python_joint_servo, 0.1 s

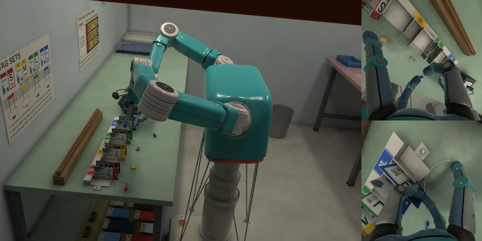R joints 113 47 -110 116 -94 48 92, 446 -101 31, 23 14 -96, -97 0 -23, 0, tips 0 -5 112, 76 0 122, 0 6 112, -75 0 122. L joints 109 61 -79 116 -77 75 77, 434 125 186, 21 -18 -96, 98 -1 21, 12, tips 0 13 111, 95 0 110, 0 -13 111, -96 0 109. Torso joints 315. Base. Camera 227 1302 788, 0 -89 -46, -100 -5 8
right.servo_j([1.976, 0.819, -1.919, 2.025, -1.642, 0.842, 1.600])
right.gripper.move(0.000)
right.move_thumb(0.000, -0.005, 0.112)
right.move_index(0.076, 0.000, 0.122)
right.move_middle(0.000, 0.006, 0.112)
right.move_ring(-0.075, 0.000, 0.122)
left.servo_j([1.904, 1.071, -1.375, 2.027, -1.340, 1.307, 1.343])
left.gripper.move(0.012)
left.move_thumb(0.000, 0.013, 0.111)
left.move_index(0.095, 0.000, 0.110)
left.move_middle(0.000, -0.013, 0.111)
left.move_ring(-0.096, 0.000, 0.109)
torso.move(0.315)
base.move(0.000, 0.000, 0.000)

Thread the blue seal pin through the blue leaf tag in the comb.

right.servo_j([1.922, 0.840, -1.853, 1.899, -1.347, 0.892, 1.313])
right.move_thumb(0.000, -0.001, 0.108)
right.move_middle(0.000, -0.001, 0.107)
left.servo_j([1.903, 1.065, -1.376, 2.032, -1.352, 1.299, 1.354])
left.move_thumb(0.000, 0.014, 0.111)
left.move_index(0.097, 0.000, 0.108)
left.move_ring(-0.097, 0.000, 0.108)
